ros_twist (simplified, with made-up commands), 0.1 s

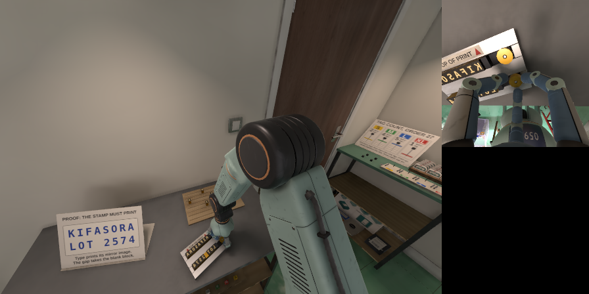R 372 50 44, 0 0 -100, -49 -87 0, 27, tips 0 -23 146, 19 9 145, -15 14 146. Base. Camera 54 178 726, 80 -31 -52, -36 -93 0

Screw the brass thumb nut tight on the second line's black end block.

twist: {linear: {x: 0.002, y: 0.000, z: 0.010}, angular: {x: 0.00, y: 0.00, z: 0.00}}
gripper: {position: 0.031}
thumb: {thumb_x: 0.000, thumb_y: 0.000, thumb_z: 0.000}
index: {index_x: 0.009, index_y: 0.005, index_z: 0.006}
middle: {middle_x: -0.010, middle_y: -0.008, middle_z: 0.006}
cmd_vel: {linear: {x: 0.000, y: 0.000}, angular: {z: 0.00}}
